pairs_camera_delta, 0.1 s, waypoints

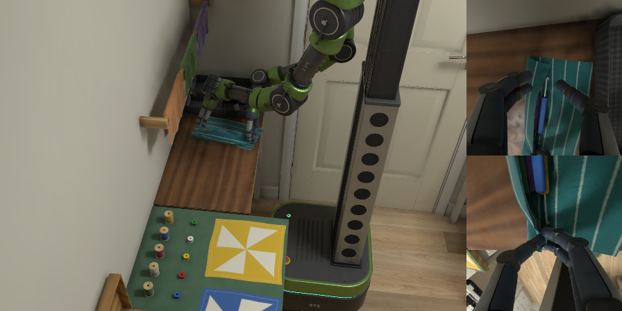R 69 -74 2268, -10 92 37, 31 -32 89, 0, tips 0 -7 146, 12 5 148, -12 5 147. L -120 -149 2282, -31 68 67, 31 -60 74, 37, tips 0 27 145, 12 -27 147, -12 -26 147. Base. Camera 1506, 0 -74 -68

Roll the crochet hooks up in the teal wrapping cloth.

R: position x=+1 y=-5 z=+0 rotation rx=+3.5 ry=-0.3 rz=-0.4 thumb thumb_x=+0 thumb_y=-7 thumb_z=-1 index index_x=+0 index_y=+9 index_z=-1 middle middle_x=+0 middle_y=+10 middle_z=+0 | L: position x=+0 y=+0 z=+1 grip=+30 thumb thumb_x=+0 thumb_y=+17 thumb_z=+0 index index_x=+0 index_y=-16 index_z=+0 middle middle_x=+0 middle_y=-17 middle_z=+0 | base forward=+0 left=+0 turn_left=+0.0
